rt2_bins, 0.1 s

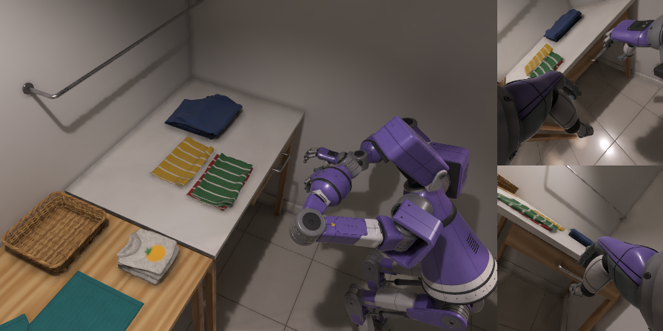R 561 -104 827, 53 11 -84, 83 14 54, 46, tips 15 18 124, 21 78 125, 4 80 125, -12 80 121. L 419 85 905, -11 -1 -99, -99 10 11, 70, tips 15 -4 124, 21 -90 126, 4 -89 125, -12 -91 121. Base. Camera 60 1131 2032, 41 -60 -69, -80 -60 5

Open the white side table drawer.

0 135 127 124 129 120 129 130 128 128 128 128 128 128 128 128 128 128 128 128 128 128 128 128 128 128 70 128 128 128 128 128 128 128 128 128 128 128 128 128 128 128
